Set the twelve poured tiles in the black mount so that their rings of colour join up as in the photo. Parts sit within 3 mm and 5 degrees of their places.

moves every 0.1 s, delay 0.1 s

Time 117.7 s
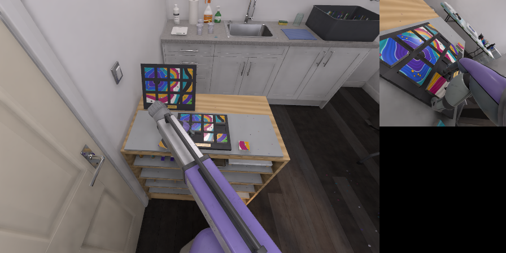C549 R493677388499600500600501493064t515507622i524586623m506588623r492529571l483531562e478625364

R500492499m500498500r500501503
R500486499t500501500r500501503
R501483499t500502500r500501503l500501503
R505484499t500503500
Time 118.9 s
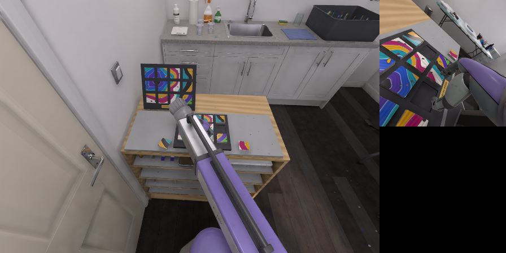C549 R520670383499600500600501491062t515509622i524586623m506586623r492531578l482532570e502619358

R565499487500502499500
R565500488500503499500
R565500488
R562500489500502500500
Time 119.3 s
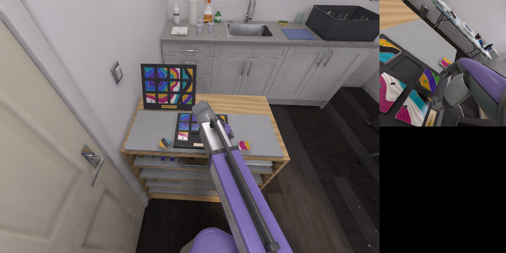C549 R545670378499600500599501488062t515509622i524586623m506586623r492531578l482532570e523619353

R558500489500502499500
R549502490
R537505492500501499500
R525507495
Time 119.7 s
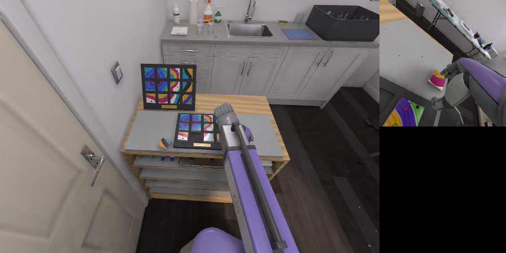C549 R567670374499600500599501486062t515509622i524586623m506586623r492531578l482532570e542619349

R514507498
R506506499
R502504499
R501502499
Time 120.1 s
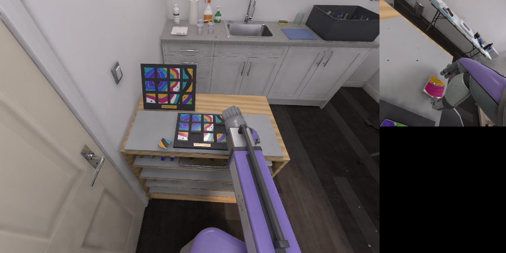C549 R574673373500600500599500485062t515509622i524586623m506586623r492531578l482532570e547622348

hold
hold
hold
R500504499
R500508499
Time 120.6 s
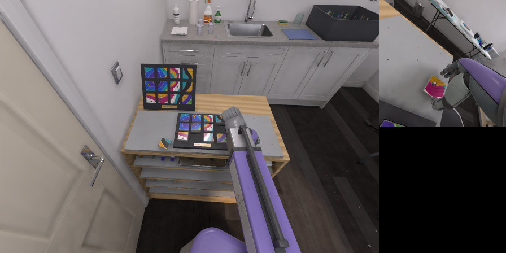C549 R574674373500600500599500485062t515509622i524586623m506586623r492531578l482532570e547623348

R500511499
R501510499
R501508499
R501505499
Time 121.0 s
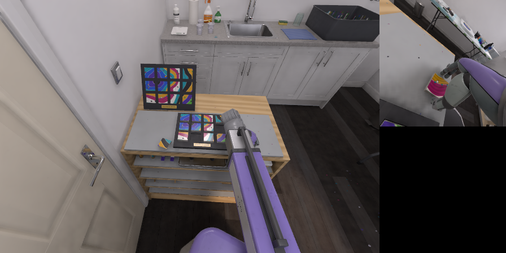C549 R574678373500600500599500485062t515509622i524586623m506586623r492531578l482532570e547626348

hold
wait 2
Rt500503500i500496500m500497500
Rt500505500i500494500m500495500
Rm500495500
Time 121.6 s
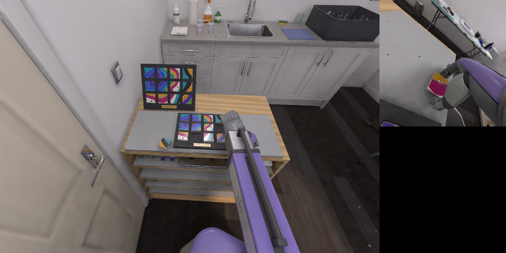C549 R574679373500600500599500485061t515510622i524585623m506586623r492531578l482532570e547627348

Ri500494500m500495500
Rt500497500i500499500m500495500
Rm500495500
Rt500502500i500499500m500499500
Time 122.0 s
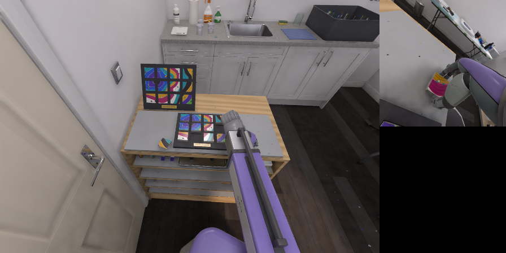C549 R574679373500600500599500485053t515512622i524580623m506580623r492531578l482532570e547627348

Rt500511499i500496500m500499500r500500498l501500499
Rt501517498i500493500m500496499r500499496l501499496
Rt501516497i499492499m500493498l502499496
R500496499t501516497i499490499m500491498r500499496l502499496
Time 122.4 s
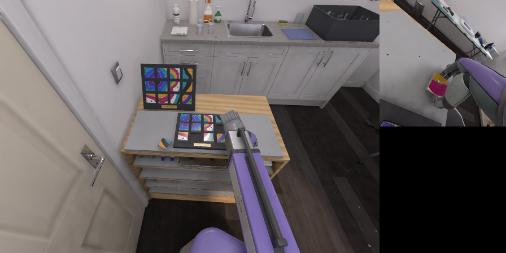C549 R574679373500600500599500485051t515513622i524579623m506580623r492531577l482532569e547627348

R500490499r500499496l501499496
R501484499r500499496l501499496
R501480499500501500500r500499496l501499496
R498481500500498500500r500499496l501500497
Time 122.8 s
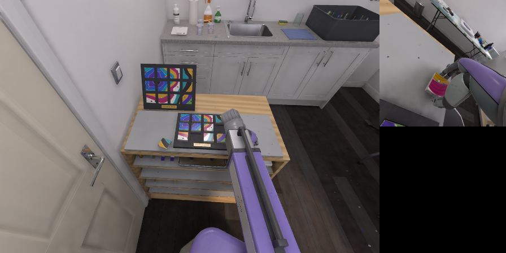C549 R574676373500600500599500485050t515514622i524579623m507579623r492530572l483530563e547624348

R492485501500494500500
R481491503500485500500r500499496l500500498
R467496506501475500500
R456498509501467500500r500499496l500501498
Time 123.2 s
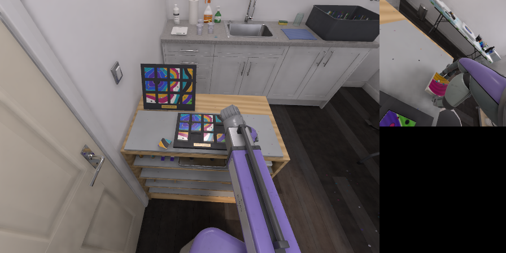C549 R571670373500600500600500493050t515514622i524579623m507579623r492529569l484530559e544620346

R451499510500463500500
R450499510500462500500
R450499510501462501500r500501498
R450499510501462501500
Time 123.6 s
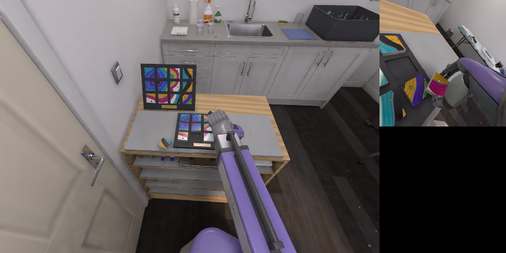C549 R553670377501600499592500539050t515514622i524579623m507579623r492528566l483531557e533620338

R449499510501462501500
R449499510500462501500r499501498
R450499510500462501500
R453499510501463501500
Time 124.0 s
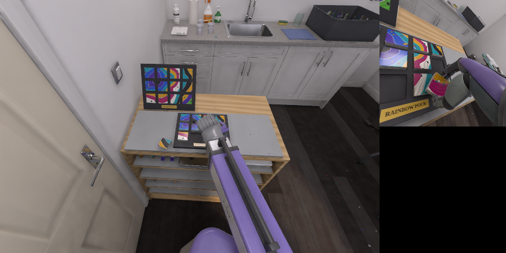C549 R533670382501600500562500579050t515514622i524579623m507579623r492529565l483531557e525620333

R456500509501466501500
R463501508501471501500
R471502506500478502500
R481503504500485502500
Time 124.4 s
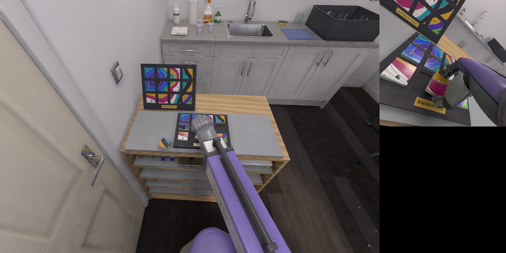C549 R516670386501600500521500598050t515514622i524579623m507579623r492529564l483531557e520620333

R490504502500492501500
R496504500501496501500
hold
R501501499
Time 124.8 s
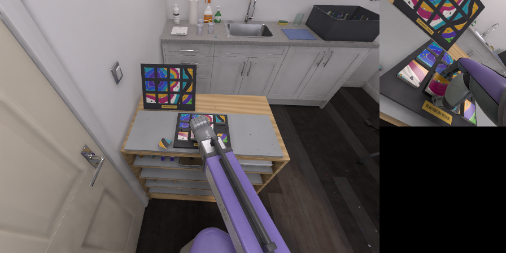C549 R510672387500600500507500600050t515514622i524579623m507579623r492529564l483531557e520621335

hold
hold
hold
R501503500
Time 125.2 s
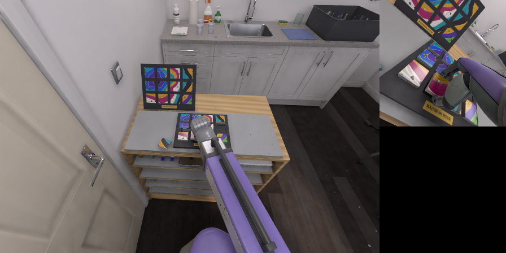C549 R510673387500600501506499600050t515514622i524579623m507579623r492529564l483531557e520622334

R502507500
R502509500
R501508500
R500505500
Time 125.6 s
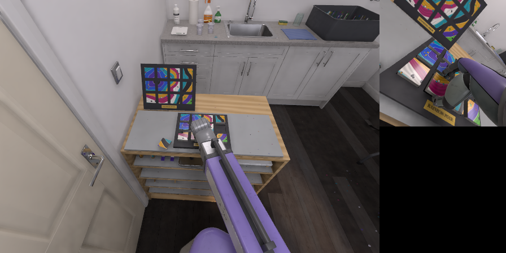C549 R511675387500600501506499600050t515514622i524579623m507579623r492529564l483531557e520624334

R500503499
hold
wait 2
Rt501508499i500495500m500495499r500500499
R501500498t501500500i500501500m500501500r500500499l500500499
